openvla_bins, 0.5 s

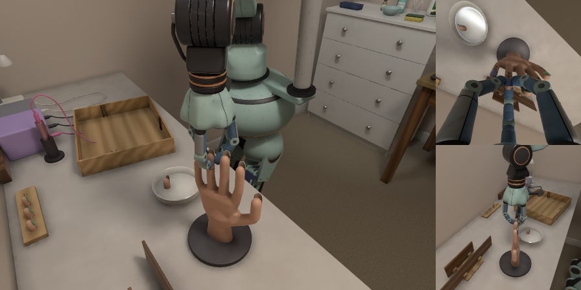R -16 26 540, 0 80 60, 65 45 -61, 10, tips 0 -14 146, 12 8 146, -10 6 146. Base. Camera 579, -1 -81 -59

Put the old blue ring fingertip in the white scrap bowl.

129 96 108 124 129 129 0 128 125 130 131 129 131 125 130 132 128 128 128
